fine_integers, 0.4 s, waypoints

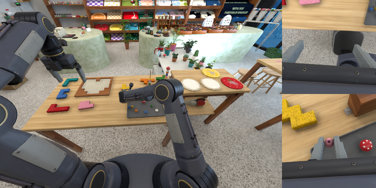R 604 62 66, 68 -18 -71, -26 -97 0, 21. L 433 343 377, 0 0 -100, 0 -100 0, 110. Camera 53 1 670, 69 -1 -73, -1 -100 0
60373,6186,6614,27947,-3709,11512,2085,43285,34260,37705,31405,3,-32,11000

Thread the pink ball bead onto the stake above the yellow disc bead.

62295,2190,14728,27666,-4438,11369,1299,43284,34237,37713,31417,1,-15,11000
